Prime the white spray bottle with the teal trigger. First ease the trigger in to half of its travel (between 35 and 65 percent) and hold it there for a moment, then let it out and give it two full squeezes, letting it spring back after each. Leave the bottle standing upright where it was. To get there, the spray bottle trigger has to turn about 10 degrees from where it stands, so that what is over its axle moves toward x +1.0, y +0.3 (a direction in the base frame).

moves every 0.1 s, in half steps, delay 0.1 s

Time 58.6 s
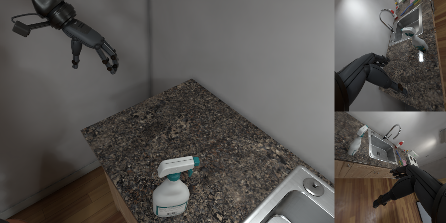C545 R437575263500600500599500488081t513490603i518589604m503590605r489590602e362478234 L457579369500600499401500513081t513510603i518411604m503411605r489410602e374484373

hold
Lm500501500
Li498500500m500516499r500509501
Li496500500m500537488r500536496
Li496500500m501547468r502553473
Li497500500m502535463r502543457
Lm501515474r502520463
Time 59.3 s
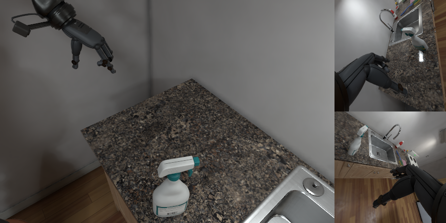C545 R436575263500600500599500488081t513490603i518589604m503590605r489590602e362478234 L457579369500600499401500513062t513510603i514411604m504460577r491463577e374484373

Lm501504489
Lm500501495r500501494
Lm500500496r500500496
L504504498496500500500r500499496
L514510494488498498500
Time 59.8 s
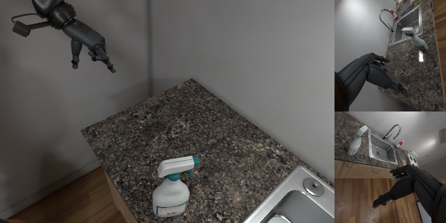C545 R436575263500600500599500488081t513490603i518589604m503590605r489590602e362478234 L458580368500600497401500513061t513511603i513411604m505463563r491467556e374485373

L526520489480496499500
L534528487474494499500
L539534483468494499500
L543538481464492497500
L545538478462492497500
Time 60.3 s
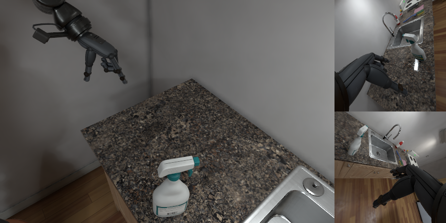C545 R437575263500600500599500488081t513490603i518589604m503590605r489590602e362478234 L468588363502595470400504506061t513511603i513411604m505463563r491466555e381497385

L547538478462492497500
L547538478462492497500
L545540478462492497500
L545542478462492497500
L545542476464492497500
